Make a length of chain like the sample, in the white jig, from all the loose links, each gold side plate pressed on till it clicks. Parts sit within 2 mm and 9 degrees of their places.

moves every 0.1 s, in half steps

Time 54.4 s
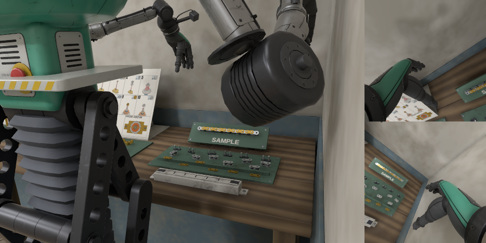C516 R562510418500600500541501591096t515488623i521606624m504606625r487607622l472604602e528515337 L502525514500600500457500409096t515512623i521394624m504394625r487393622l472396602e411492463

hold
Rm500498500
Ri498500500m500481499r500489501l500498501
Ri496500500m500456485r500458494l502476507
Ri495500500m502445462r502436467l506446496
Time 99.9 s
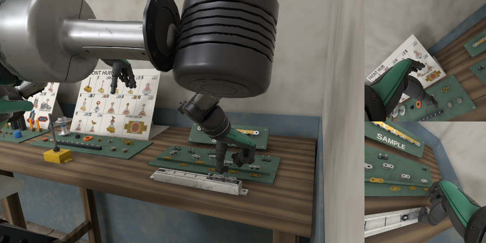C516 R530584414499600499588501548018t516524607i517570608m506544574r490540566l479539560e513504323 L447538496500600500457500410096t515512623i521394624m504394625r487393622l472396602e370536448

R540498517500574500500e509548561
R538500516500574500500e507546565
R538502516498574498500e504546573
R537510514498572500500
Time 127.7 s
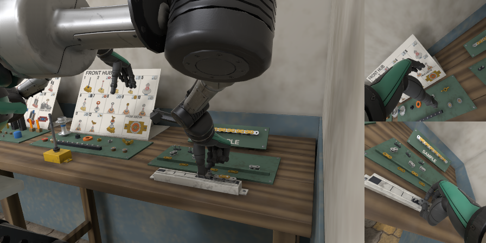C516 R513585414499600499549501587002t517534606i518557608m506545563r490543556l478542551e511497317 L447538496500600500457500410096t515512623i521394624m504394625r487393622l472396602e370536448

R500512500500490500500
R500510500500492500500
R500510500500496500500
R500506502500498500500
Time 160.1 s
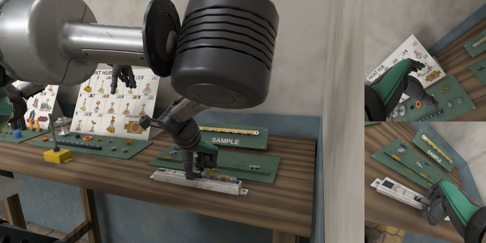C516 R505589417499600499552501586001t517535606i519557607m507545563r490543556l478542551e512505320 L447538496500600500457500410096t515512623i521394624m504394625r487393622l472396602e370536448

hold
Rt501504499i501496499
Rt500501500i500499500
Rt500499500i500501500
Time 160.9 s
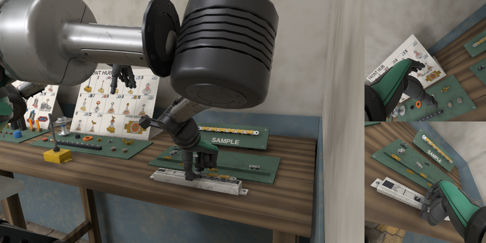C516 R505589417499600499552501586006t517531606i518560607m507545563r490543556l478542551e512505320 L447538496500600500457500410096t515512623i521394624m504394625r487393622l472396602e370536448

Rt500489501i498513500m500500506r500497503l501497503
Ri498513500m500500506r500498506l500498505
Rt500498500i499506501m500500506r500499504
R500494500i500500501m500499505r500500503l500500502
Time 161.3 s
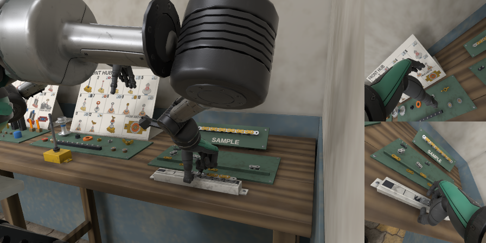C516 R505589417499600499552501586021t517523607i517573607m507544571r490540562l478539556e512505321 L447538496500600500457500410096t515512623i521394624m504394625r487393622l472396602e370536448

R500478500i500497501r500500502l501500502
R502466500500502500500m500500502r500500502
R502472502500508500500r500500502l500500502
R505486507500518500500r500500502l500500502
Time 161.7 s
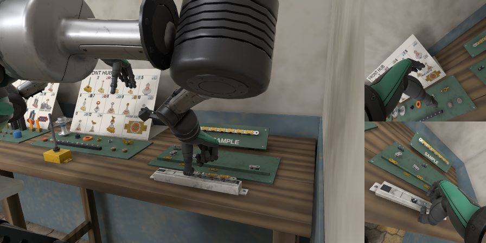C516 R505584417499600499555501584018t517524606i517570608m506544574r490540564l479539558e512502320 L447538496500600500457500410096t515512623i521394624m504394625r487393622l472396602e370536448

R509494513500534500500m500500501r500500502
R514498518500548500500
R518500522500560500500
R519500524500568500500
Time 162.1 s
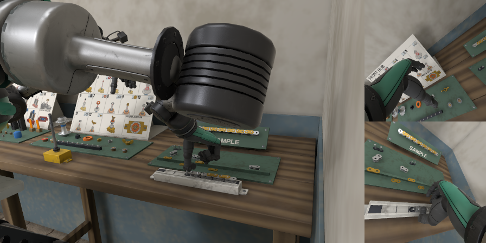C516 R509584421498600500580501560018t517524606i517570608m506543574r490540566l479539559e512512324 L447538496500600500457500410096t515512623i521394624m504394625r487393622l472396602e370536448

R519500526498570500500
R517500526498570500500
R517500526498570498500
R517502524498570498500e479562578
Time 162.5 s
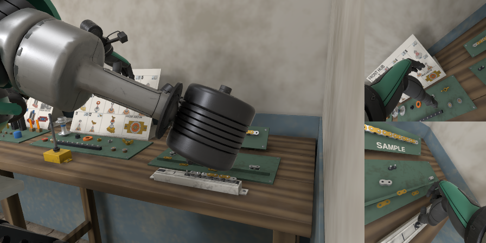C516 R512584426499600499599501515018t517524606i517570608m506543574r490540566l479539559e509528337 L447538496500600500457500410096t515512623i521394624m504394625r487393622l472396602e370536448

R519504526498570500500
R517508524498566500500
R516512522500560500500
R512518517500550498500
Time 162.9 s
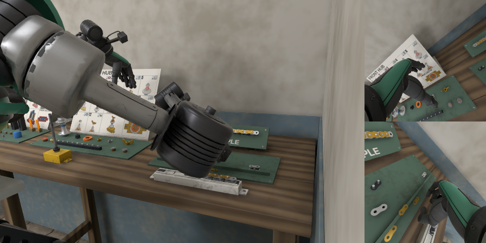C516 R516586431498600500596502471018t517524606i517570608m506543574r490540566l479539559e504538352 L447538496500600500457500410096t515512623i521394624m504394625r487393622l472396602e370536448

R509520513498536498500
R503516508498520498500
R502508502500508500500
hold
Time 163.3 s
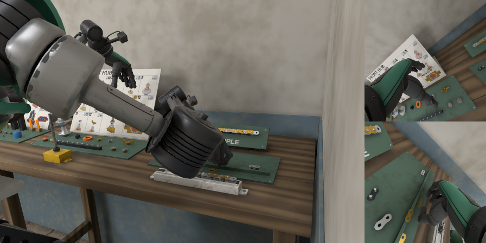C516 R517589432499600499591501459018t517524606i517570608m506543574r490540566l479539559e501541358 L447538496500600500457500410096t515512623i521394624m504394625r487393622l472396602e370536448

hold
hold
R501508506
R503516510
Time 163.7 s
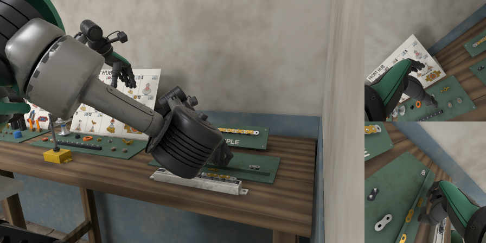C516 R517590433499600499591501459018t517524606i517570608m506543574r490540566l479539559e501541358 L447538496500600500457500410096t515512623i521394624m504394625r487393622l472396602e370536448

R503520510500498498500
R502520504
R500516502
R500512500
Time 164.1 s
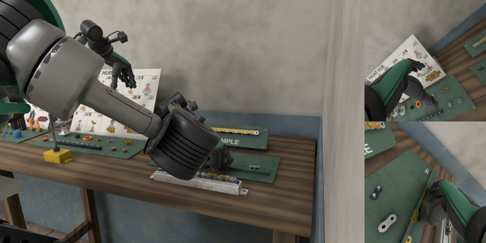C516 R517593434500600499592500460018t517524606i517570608m506543574r490540566l479539559e500542359 L447538496500600500457500410096t515512623i521394624m504394625r487393622l472396602e370536448

R500506500
hold
hold
Rt500505500i500495500
hold
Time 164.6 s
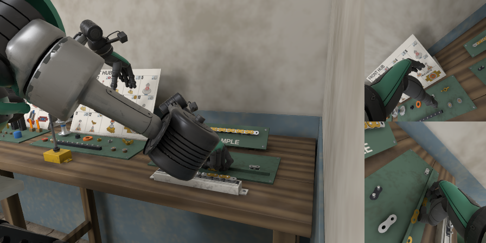C516 R517594434500600499592500460015t517526606i517568607m506543574r490540566l479539559e500542359 L447538496500600500457500410096t515512623i521394624m504394625r487393622l472396602e370536448

hold
Rt500501500i500498500
Rt500500499m500500499
Rt500502498i501496498m500500497r500500497l500500498
R500494500l501500497
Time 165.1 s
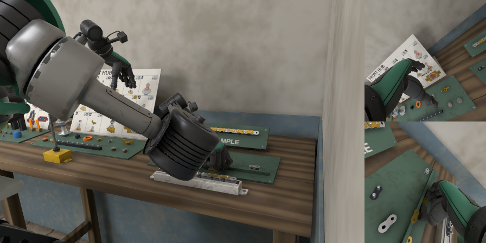C516 R517594434500600499592500460013t517527606i517566607m507544573r490540565l479539559e500542359 L447538496500600500457500410096t515512623i521394624m504394625r487393622l472396602e370536448

R500480500t501504499i501495499m500500497
R498464496m500500497r500500497l501501497
R494456485m500500497e513484489
R484458468m500500497r500500497l500500498e527468475
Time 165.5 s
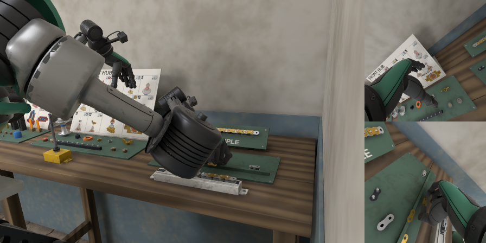C516 R517588433500600499592500460013t518527607i518566608m507544569r491540561l479540555e501541358 L447538496500600500457500410096t515512623i521394624m504394625r487393622l472396602e370536448

R474466449t500504498m500500497r500500497l500500498e543448461
R465480432500502500500e542444450
R464492425m500500497r499501498l500501498e530454447
R467500436e517470454
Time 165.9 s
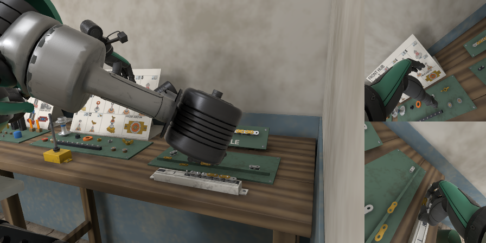C516 R511583421501600500591500459013t518527607i518566608m507544566r490540558l479540553e508531349 L447538496500600500457500410096t515512623i521394624m504394625r487393622l472396602e370536448

R477504453
R487506474498502502500m500501498r500501499l500501499
R495502489
hold
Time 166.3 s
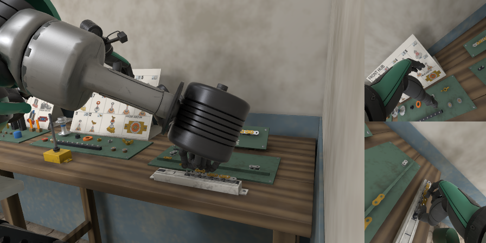C516 R508584414500600499591500459013t518527607i518566608m507544563r490541557l478541552e509529344 L447538496500600500457500410096t515512623i521394624m504394625r487393622l472396602e370536448

Rr500502499
hold
R500500502500498500500
R502502504500492502500
R501506506500488502500
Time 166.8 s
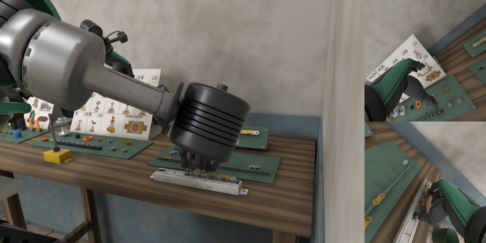C516 R508585415499600499592500460013t518527607i518566608m507545563r490543556l478541551e510529344 L447538496500600500457500410096t515512623i521394624m504394625r487393622l472396602e370536448

R502506504500490500500
R502506502
hold
R500502500
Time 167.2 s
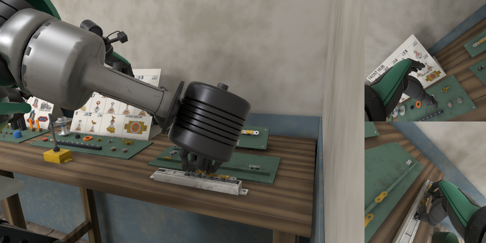C516 R508586415499600499594500465013t518527607i518566608m507545563r490543556l478541551e510529344 L447538496500600500457500410096t515512623i521394624m504394625r487393622l472396602e370536448

hold
hold
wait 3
Rt499503499i501495497
hold
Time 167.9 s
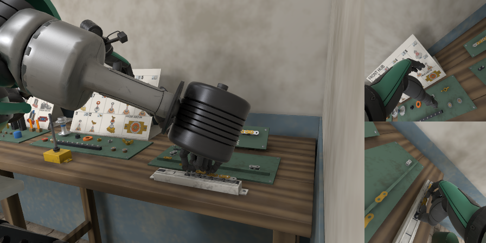C516 R508586415499600499593500464013t518527607i518566608m507545563r490543556l478541551e510529344 L447538496500600500457500410096t515512623i521394624m504394625r487393622l472396602e370536448

hold
Rt500501499i500498499
Rt501500500i500500501
Rt501499500i500501501
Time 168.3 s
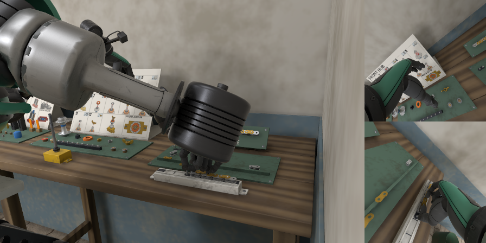C516 R508586415499600499593500464013t517527607i518566608m507545563r490543556l478541551e510529344 L447538496500600500457500410096t515512623i521394624m504394625r487393622l472396602e370536448

Rt500498500i500502500
Rt500497500i500503500
Rt499496500i499505500
Rt499496500
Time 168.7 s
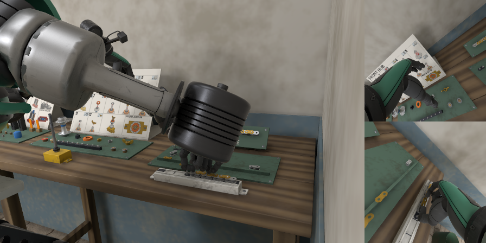C516 R508586415499600499593500464017t518524607i518569608m507545563r490543556l478541551e510529344 L447538496500600500457500410096t515512623i521394624m504394625r487393622l472396602e370536448

Rt499496500
Rt500499500i500502500
Rt500501500i500502500
R500496498
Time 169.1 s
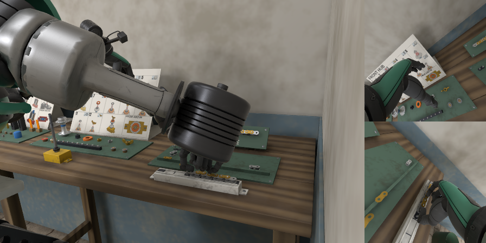C516 R508586415499600499593500465021t517522607i517572608m507545563r490543556l478541551e510529344 L447538496500600500457500410096t515512623i521394624m504394625r487393622l472396602e370536448

R500486498i500501501
R500484500500496500500m500500502r500499501l500499501
R500490500500488500500i500499500m500499506r500498504l500499504
R500496500500476500500m500498507l500499503
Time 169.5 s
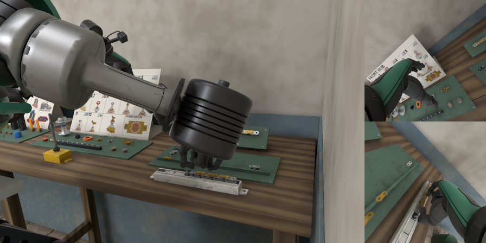C516 R508584415499600499595500470020t517522607i517572608m507544567r490541559l478540554e510528343 L447538496500600500457500410096t515512623i521394624m504394625r487393622l472396602e370536448

R500498500500460500500m500499507r500497504l501498504
R502498498500446500500m500500505r500499505l501498503
R504500498500434500500r500500505l501499503
R504500498502430500500m500501502
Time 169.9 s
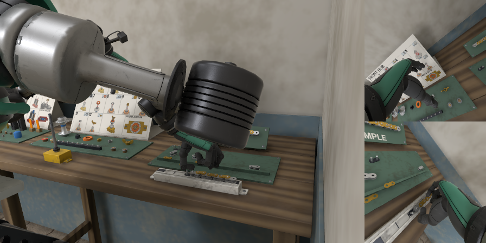C516 R509584415499600498600501508020t517523607i517571608m507543573r490540565l479539558e512521336 L447538496500600500457500410096t515512623i521394624m504394625r487393622l472396602e370536448

R502498500502428500500r500500502l500500502
R502498500502428500500
R502498500500428500500l500500501
R502498498500428500500
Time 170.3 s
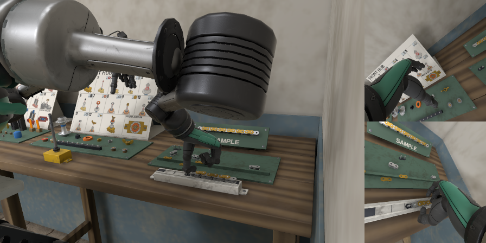C516 R509584415500600498584501555020t517523607i517571608m507544574r490540566l479538559e513509325 L447538496500600500457500410096t515512623i521394624m504394625r487393622l472396602e370536448

R502500498502428502500
R502500500502432502500
R502500500502438500500
R502500500502452500500
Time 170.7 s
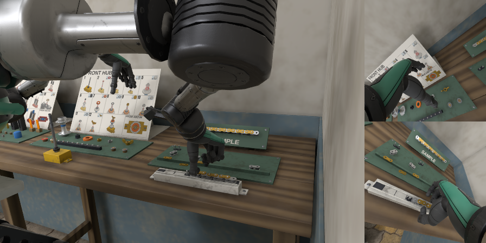C516 R509584415500600499551501586020t517523607i517571608m507544574r490540566l479539559e512499319 L447538496500600500457500410096t515512623i521394624m504394625r487393622l472396602e370536448

R502500500502468502500
R502500500500484502500
R502500500500494500500
hold
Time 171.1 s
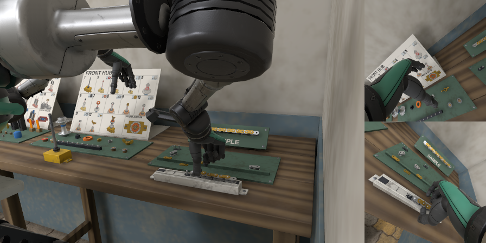C516 R510584415500600499541501591020t517523607i517571608m507544574r490540566l479539559e511497317 L447538496500600500457500410096t515512623i521394624m504394625r487393622l472396602e370536448

hold
Rt500501500i500499500
R498500500t500505500i500495500
Ri500495500
R498502502i500495500
R498502502i501495500
